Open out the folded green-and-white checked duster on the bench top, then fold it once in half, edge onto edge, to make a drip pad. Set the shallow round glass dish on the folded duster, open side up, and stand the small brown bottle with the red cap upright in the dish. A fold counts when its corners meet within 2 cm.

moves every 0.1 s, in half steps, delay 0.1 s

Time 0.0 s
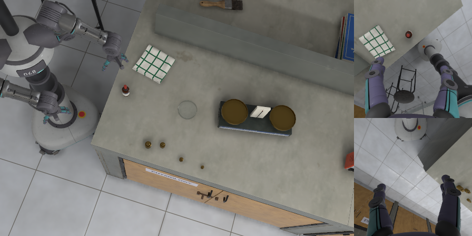C572 R415882368500600500588500548083t500450596i508549597m492549597e363823380 L468874422500600500412500452083t500550596i508451597m492451597e419810435

hold
R500504500 L500504500
R500518500e500518500 L500518500e500518500
R500534500e500536500 L500534500e500536500
R500544500e500544500 L500544500e500544500
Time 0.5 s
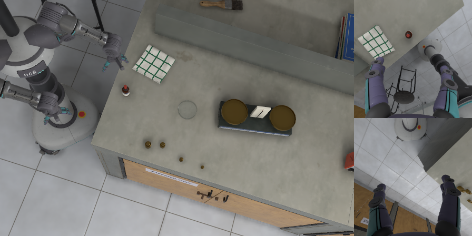C572 R415885368500600500588500548083t500450596i508549597m492549597e363824380 L468877422500600500412500452083t500550596i508451597m492451597e419811435

R500552500e501544498 L500550500e504542499
R498548501e501542498 L498548501e502540499
R498538501e498538501 L498538501e498540501
R500536500e501538502 L500536500e498540501
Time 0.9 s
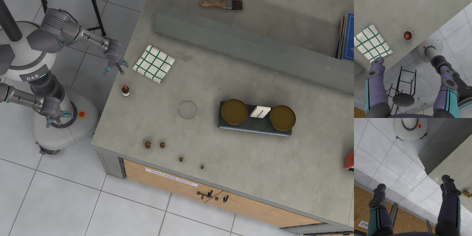C572 R415897368500600500588500548083t500450596i508549597m492549597e363836380 L468889422500600500412500452083t500550596i508451597m492451597e419823435

R500532500e499538502 L500532500e498540501
R500520500e496530501 L500520500e495532504
Le497514503
hold
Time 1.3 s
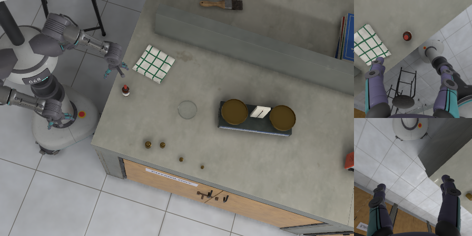C572 R415901368500600500588500548083t500450596i508549597m492549597e363842380 L468893422500600500412500452083t500550596i508451597m492451597e418830435

hold
hold
hold
L504518499494490494500t500496500i500504500m500504500
L510536497488478489500t500493500i500507500m500507500
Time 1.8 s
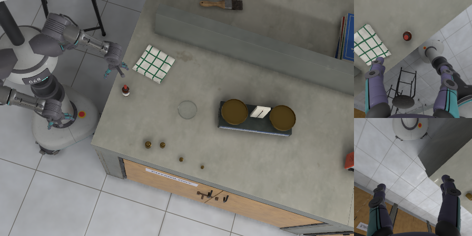C572 R415901368500600500588500548083t500450596i508549597m492549597e363842380 L469894422501600499413500451083t500550596i508451597m492451597e419829435

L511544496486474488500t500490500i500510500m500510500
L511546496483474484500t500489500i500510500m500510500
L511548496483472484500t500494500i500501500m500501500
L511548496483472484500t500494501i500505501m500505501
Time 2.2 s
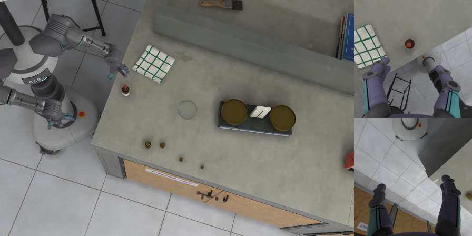C572 R415901368500600500588500548083t500450596i508549597m492549597e363842380 L471904421513599489424502434065t500539596i508462597m492462597e422830435

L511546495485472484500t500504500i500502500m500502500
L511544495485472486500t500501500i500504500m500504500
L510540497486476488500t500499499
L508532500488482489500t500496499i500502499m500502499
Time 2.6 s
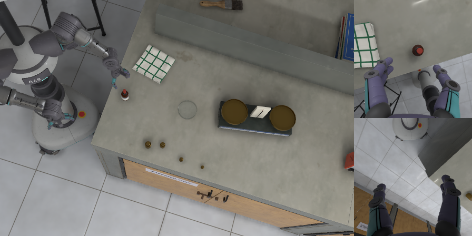C572 R415901368500600500588500548083t500450596i508549597m492549597e363842380 L474913420525595482439501421063t500539597i508464597m492464597e428830437

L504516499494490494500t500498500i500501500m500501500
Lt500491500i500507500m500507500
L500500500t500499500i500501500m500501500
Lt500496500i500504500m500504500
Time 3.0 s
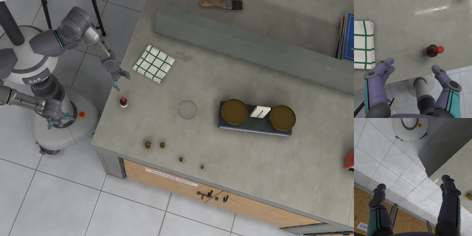C572 R415901368500600500588500548083t500450596i508549597m492549597e363842380 L475917420531593479446500416057t500535596i508467597m492467597e436830442

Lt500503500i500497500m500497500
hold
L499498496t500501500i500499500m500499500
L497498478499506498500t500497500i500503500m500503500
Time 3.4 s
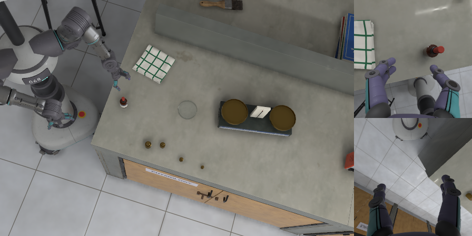C572 R415901368500600500588500548083t500450596i508549597m492549597e363842380 L475917420531593480446500416056t500534596i508467597m492467597e435830442

L498500459497514497500t500491500i500508500m500508500
L499500448496518495500t500499500i500499500m500499500
L498504446496518495500i500499500m500499500
L500516458497514497500
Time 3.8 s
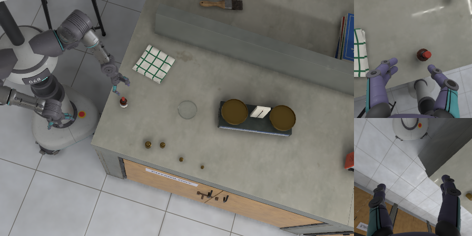C572 R415901368500600500588500548083t500450596i508549597m492549597e363842380 L475918410532591475437500422048t500529597i508470597m492470597e437832438

L500528473498508499500
L500536487
L503538495
L501540498
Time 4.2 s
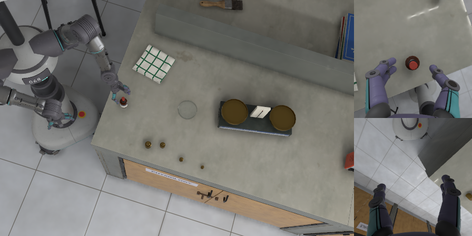C572 R415901368500600500588500548083t500450596i508549597m492549597e363842380 L475923405531591472433500426052t500532596i508469597m492469597e444835438

L501542498
L502540499
L502534499
L500520500
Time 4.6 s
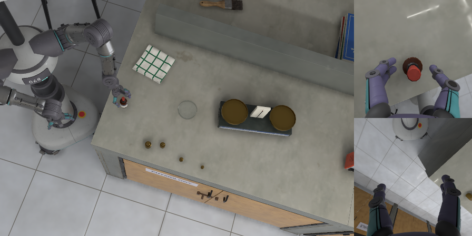C572 R415901368500600500588500548083t500450596i508549597m492549597e363842380 L475933405531591472433500425052t500532596i508469597m492469597e457844438

L500506500
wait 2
Lt500499500i500501500m500501500
Lt500495500i500504500m500504500
hold
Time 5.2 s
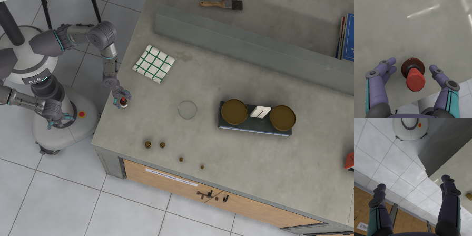C572 R415901368500600500588500548083t500450596i508549597m492549597e363842380 L475935405531591472433500425050t500531596i508470597m492470597e458845438

Li500504500m500504500
Lt500498500i500505500m500505500
Lt500498500i500505500m500505500
Lt500496500i500505500m500505500
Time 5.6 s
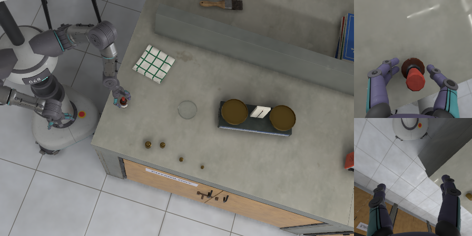C572 R415901368500600500588500548083t500450596i508549597m492549597e363842380 L475935405531591472433500425041t500527596i508475597m492475597e458845438

Lt500495500i500505500m500505500
Lt500495500i500505500m500505500
Lt500495500i500506500m500506500
Lt500494500i500506500m500506500
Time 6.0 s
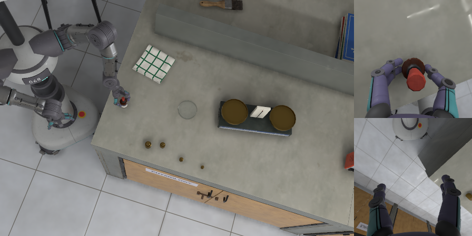C572 R415901368500600500588500548083t500450596i508549597m492549597e363842380 L475935405531591472433500425031t500522597i508480597m492480597e458845438

Lt500499499i500506499m500501499
hold
Lt500492497i500505498m500507498
Lt500484495i500509497m500511497
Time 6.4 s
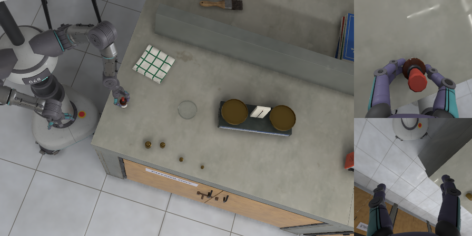C572 R415901368500600500588500548083t500450596i508549597m492549597e363842380 L475935405531591472433500425030t500523596i508483597m492480597e458845438

hold
Lt500486497
Lm500511498
hold
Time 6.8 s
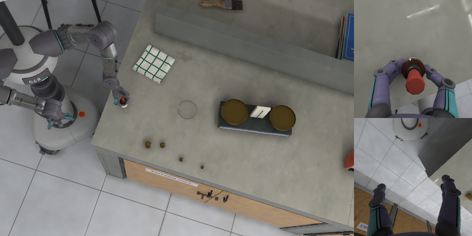C572 R415901368500600500588500548083t500450596i508549597m492549597e363842380 L475935405531591472433500425027t500520596i508484597m492481597e458845438

Lm500511497
hold
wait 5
L500472500
L505446503
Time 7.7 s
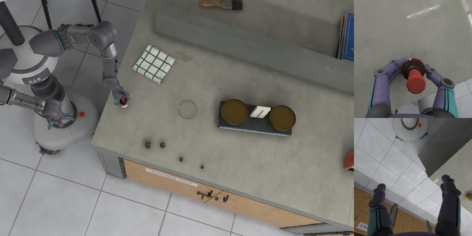C572 R415901368500600500588500548083t500450596i508549597m492549597e363842380 L475935405531591472433500425027t500521596i508484597m492481597e458845438

L528446517500494500500
L557460529500486500500t500486496m500512497
L576478537500480500500t500484495i500510497m500513496
L584494543500478500500t500483494i500512497m500514496
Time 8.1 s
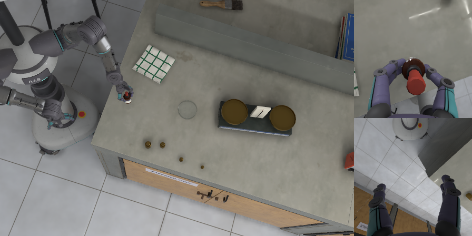C572 R415901368500600500588500548083t500450596i508549597m492549597e363842380 L484924409533591474439500421027t500521596i508484597m492481597e449837438

L587500547500478500500t500482493i500512496m500515495
L587500547501478498500
L587500545501478498500t500482494
L586500543500478500500
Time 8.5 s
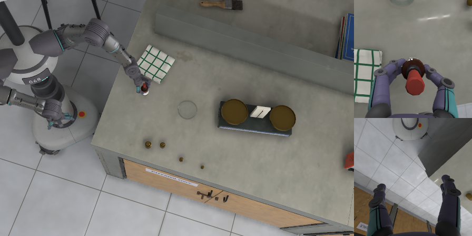C572 R415901368500600500588500548083t500450596i508549597m492549597e363842380 L504924419537591480453500412026t500520596i508484597m492481597e455843436

L587500545500478500500
L587500545500478500500
L587500545500478500500
L586500543500478500500
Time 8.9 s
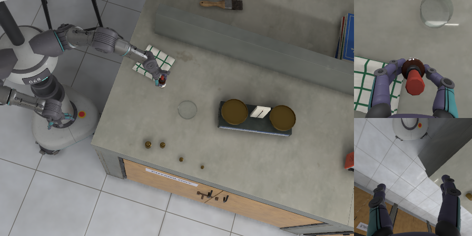C572 R415901368500600500588500548083t500450596i508549597m492549597e363842380 L521924428540591486467500406026t500520596i508484597m492481597e461850434

L582500542499480498500
L576500537499482498500
L561502529499484498500
L546508521499486498500
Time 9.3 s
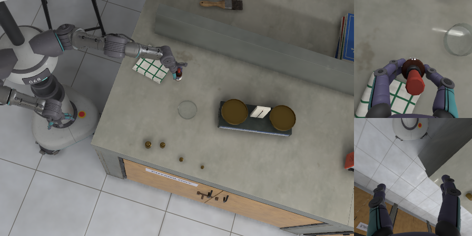C572 R415901368500600500588500548083t500450596i508549597m492549597e363842380 L541925439541591493483500401026t500520596i508484597m492481597e472868438

L529514512
L514520506
L505524503
L502526499
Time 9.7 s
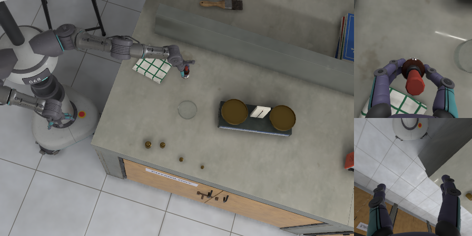C572 R415901368500600500588500548083t500450596i508549597m492549597e363842380 L546928441542591495488500401026t500520596i508484597m492481597e474874440

L500528500500500500500
L500526500
L500514500
hold
